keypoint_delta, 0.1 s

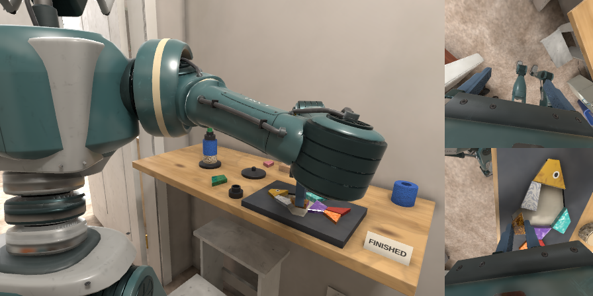R 196 299 577, 0 100 0, 41 0 91, 23. L -504 184 830, 0 100 0, 100 0 -5, 110. Base. Camera 357, 0 28 96, 100 -1 0

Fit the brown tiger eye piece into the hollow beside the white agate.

R497502500502501506496501493 L500500500 B500500500
